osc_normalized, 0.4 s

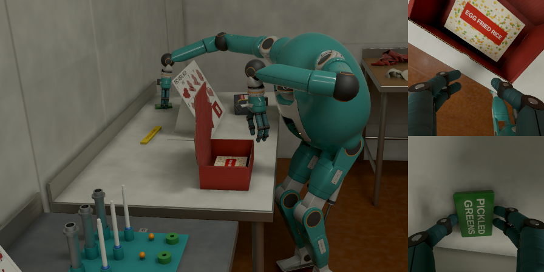R 510 -626 819, 16 -3 -99, 23 97 1, 57, tips 0 -38 145, 12 36 147, -12 36 147. L 422 305 941, -1 0 -100, 0 -100 0, 49, tips 0 34 145, 12 -33 146, -12 -32 147. Base. Camera 1132 1757 1548, -31 -88 -35, -94 35 -5

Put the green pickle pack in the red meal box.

[0.001, 0.015, 0.302, 0.000, 0.000, 0.000, 0.39, 0.000, 0.052, -0.011, 0.000, -0.019, -0.005, 0.000, -0.040, -0.006, 0.000, 0.000, 0.000, 0.000, 0.000, 0.000, 0.21, 0.000, 0.000, 0.000, 0.000, 0.000, 0.000, 0.000, 0.000, 0.000, 0.000, 0.000, 0.000]
